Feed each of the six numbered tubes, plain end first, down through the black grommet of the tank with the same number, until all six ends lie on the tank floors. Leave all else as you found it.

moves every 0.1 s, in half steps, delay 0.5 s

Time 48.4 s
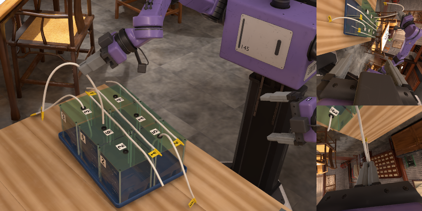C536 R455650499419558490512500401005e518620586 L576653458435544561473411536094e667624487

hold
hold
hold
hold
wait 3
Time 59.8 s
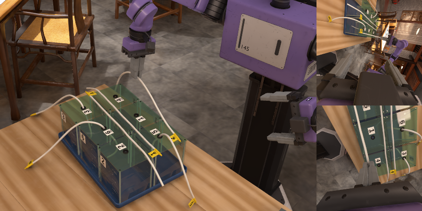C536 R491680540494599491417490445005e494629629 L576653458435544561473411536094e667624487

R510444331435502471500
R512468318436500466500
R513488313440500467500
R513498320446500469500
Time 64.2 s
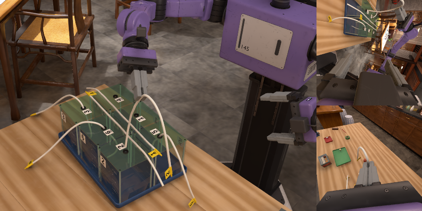C536 R497650467514553416407478470005e502642594 L576653458435544561473411536094e667624487

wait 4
R502504501
R502506501
R502508501
hold
R501506503
R501506503
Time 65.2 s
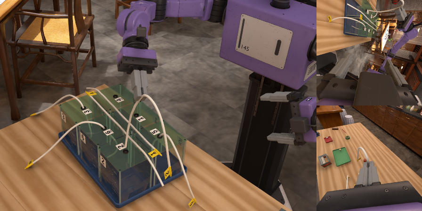C536 R497650467514553416407478470005e502642594 L576653458435544561473411536094e667624487

R502508501
R502508501
R500508500
R500508500
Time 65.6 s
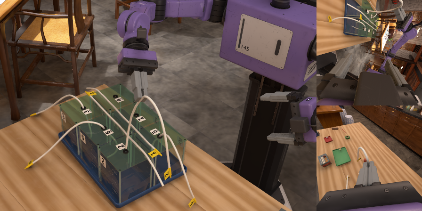C536 R497651467514553416407478470005e502642594 L576653458435544561473411536094e667624487

R500510500
R500514500
R498518499
R498522499
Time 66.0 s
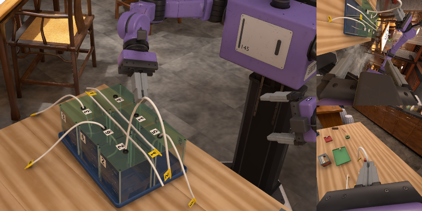C536 R498652468514553416407478470005e502643594 L576653458435544561473411536094e667624487

R498524499
R497518501
hold
hold
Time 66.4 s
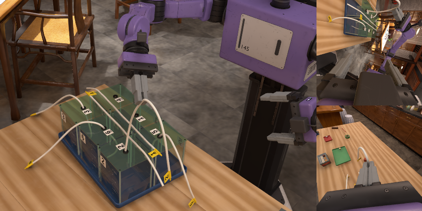C536 R498654467514553416407478470005e501643595 L576653458435544561473411536094e667624487

R500500500
hold
hold
hold
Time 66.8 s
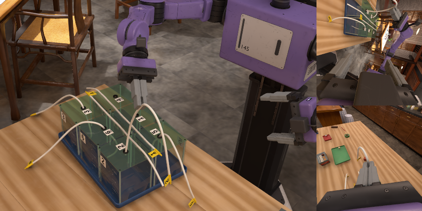C536 R497657467514553416407478470005e501645595 L576653458435544561473411536094e667624487

hold
hold
hold
R500512500
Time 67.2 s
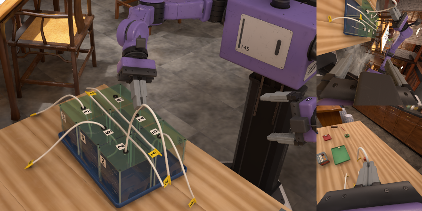C536 R497657467514553416407478470005e501645595 L576653458435544561473411536094e667624487

R497528501
R493554500
R489574502
R487592505
R484602509
R482606512
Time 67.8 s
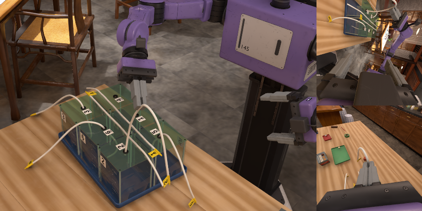C536 R497658467514553416407478470005e501645595 L576653458435544561473411536094e667624487

R483604515
R483596518
R482584519
R486564517
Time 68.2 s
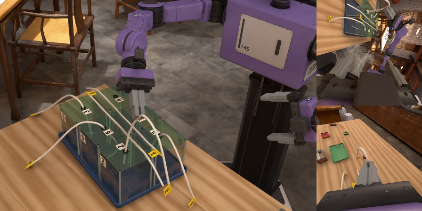C536 R496665467514553416407478470005e500650596 L576653458435544561473411536094e667624487

R488546514
R493526510
hold
hold
